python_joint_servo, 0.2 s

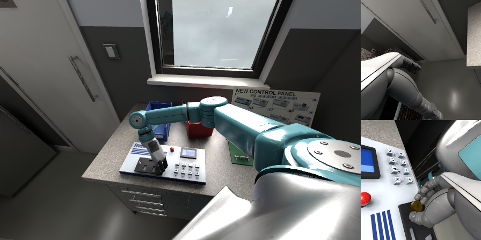R joints 73 26 -88 80 105 -100 -121, 384 -147 56, 0 1 -100, -100 8 0, 26, tips 15 26 124, 24 68 126, 7 68 125. L joints 72 65 -31 124 74 -104 45, 419 320 352, 0 0 -100, -100 0 0, 96, tips 15 12 123, 21 -106 124, 4 -106 125. Torso joints 410. Base. Head -37 41. Camera 105 -51 565, 60 -45 -66, -60 -80 0
right.servo_j([1.282, 0.459, -1.528, 1.393, 1.837, -1.740, -2.109])
right.gripper.move(0.026)
right.move_thumb(0.015, 0.026, 0.124)
right.move_index(0.024, 0.068, 0.126)
right.move_middle(0.007, 0.068, 0.125)
left.servo_j([1.259, 1.138, -0.548, 2.161, 1.289, -1.811, 0.785])
left.gripper.move(0.096)
left.move_thumb(0.015, 0.012, 0.123)
left.move_index(0.021, -0.106, 0.124)
left.move_middle(0.004, -0.106, 0.125)
torso.move(0.410)
base.move(0.000, 0.000, 0.000)
head.move(-0.643, 0.719)

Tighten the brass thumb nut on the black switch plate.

right.servo_j([1.282, 0.459, -1.529, 1.395, 1.834, -1.739, -2.102])
right.move_thumb(0.015, 0.027, 0.124)
right.move_index(0.024, 0.067, 0.126)
left.servo_j([1.258, 1.139, -0.548, 2.160, 1.290, -1.810, 0.785])
